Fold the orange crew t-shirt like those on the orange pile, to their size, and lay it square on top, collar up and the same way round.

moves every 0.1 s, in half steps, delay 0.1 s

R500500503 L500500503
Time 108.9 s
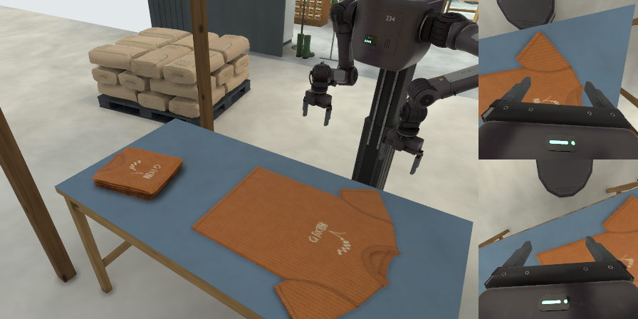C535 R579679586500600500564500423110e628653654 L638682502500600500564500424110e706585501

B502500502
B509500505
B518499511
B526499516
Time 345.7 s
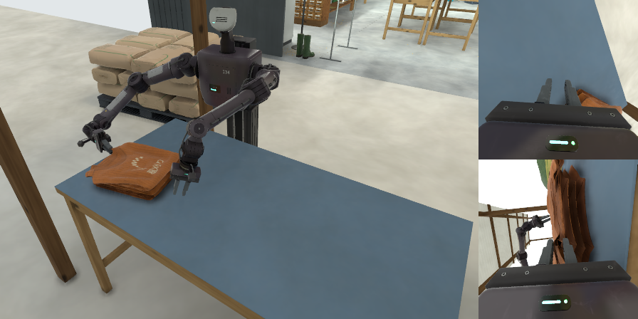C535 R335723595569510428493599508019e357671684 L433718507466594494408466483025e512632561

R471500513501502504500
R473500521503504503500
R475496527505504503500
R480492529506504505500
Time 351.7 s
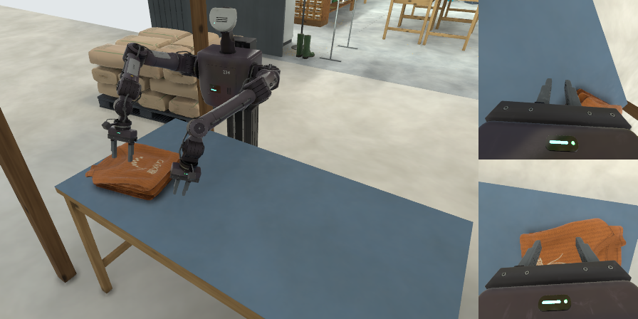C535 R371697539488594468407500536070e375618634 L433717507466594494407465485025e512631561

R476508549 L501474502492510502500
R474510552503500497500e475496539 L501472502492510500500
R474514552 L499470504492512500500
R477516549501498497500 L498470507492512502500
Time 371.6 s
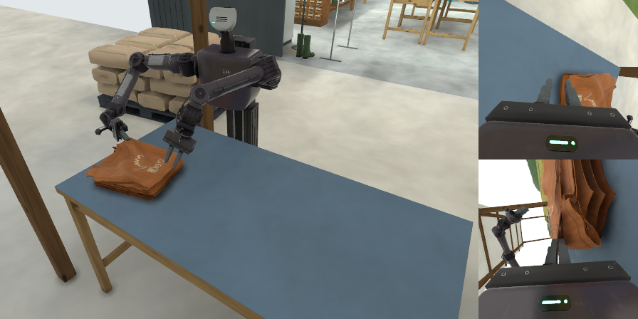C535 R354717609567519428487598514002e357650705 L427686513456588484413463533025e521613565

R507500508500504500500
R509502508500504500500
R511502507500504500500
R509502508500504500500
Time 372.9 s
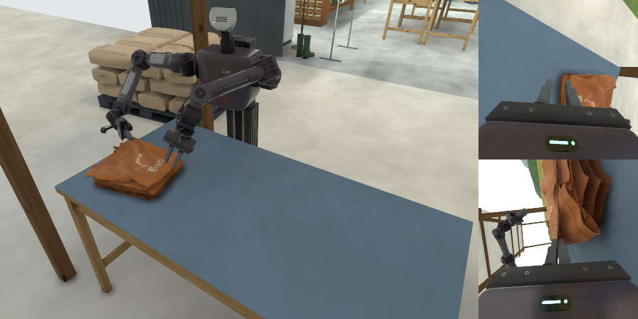C535 R358718612562519424488598514002e359649711 L427686513456588484413463533025e521613565

R498498494
R498496492500498500500
R498496492500496500500
R500498492
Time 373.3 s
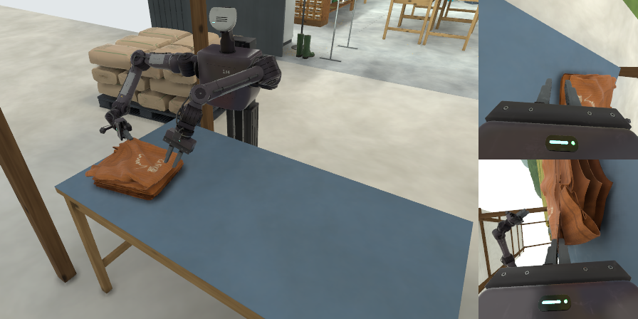C535 R357718611563519424488598514002e358649710 L427686513456588484413463533025e521613565

R499500490500498500500
R497500490500496500500
R496500493
R498502492500496500500
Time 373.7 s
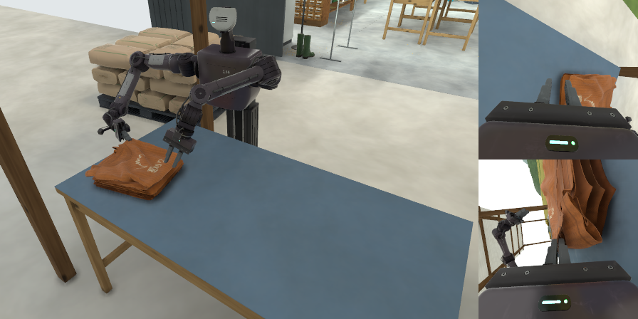C535 R356718609565519426488598514002e357650707 L427686513456588484413463533025e521613565

R498504494
R498504494500498500500
R499504496500498500500
R499502498
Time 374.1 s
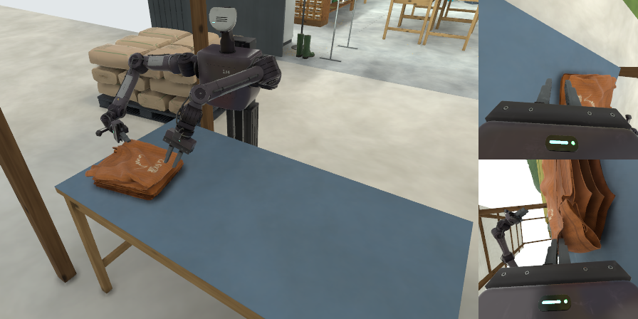C535 R355719607566519427487598514002e356651704 L427686513456588484413463533025e521613565

hold
hold
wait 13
R502500499500498500500
R501500497
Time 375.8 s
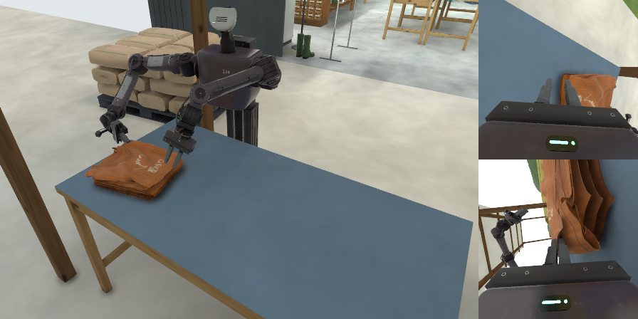C535 R354719607567519428487598514002e356652703 L427686513456588484413463533025e521613565

R501500496
R498500494501498502500
R498500494
R498500492500498500500
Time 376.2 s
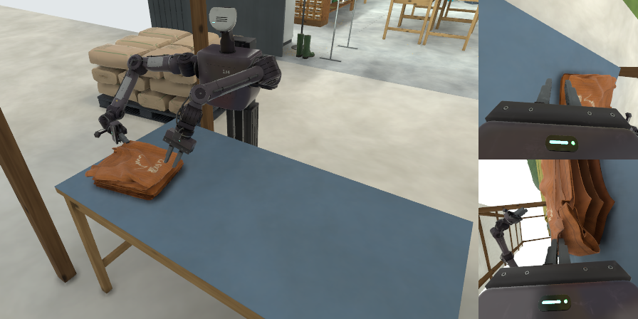C535 R354719605568519429486598514002e356652701 L427686513456588484413463533025e521613565

R498500492
R498500494500498500500
R499500498500498500500
R502500499500498500500
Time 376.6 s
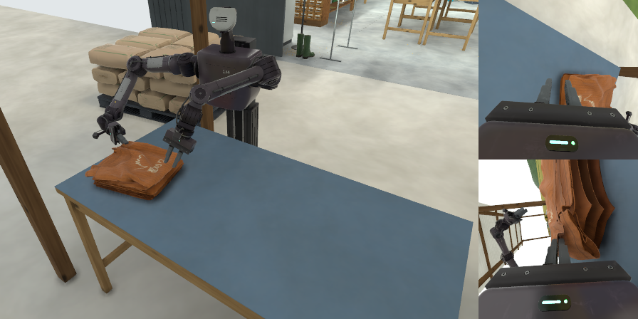C535 R353719604569519430486598514002e355653699 L427686513456588484413463533025e521613565

R502498499
hold
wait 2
R502500499500500500513
hold
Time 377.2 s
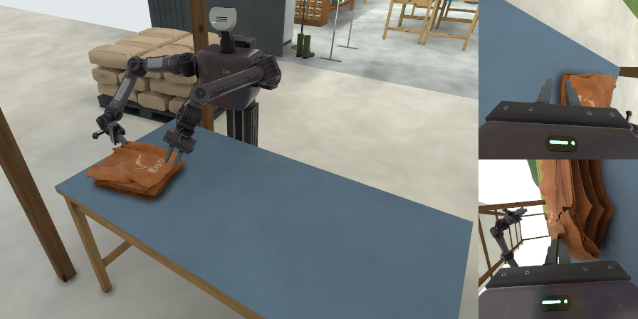C535 R353719604569519431486598513002e355654699 L427686513456588484413463533025e521613565

R503500501
hold
hold
hold
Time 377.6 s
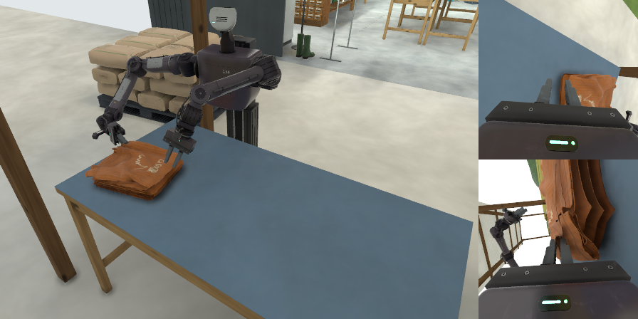C535 R353719604570519431487598514015e355654698 L427686513456588484413463533025e521613565

R503498501
R503494501
R503492501
hold
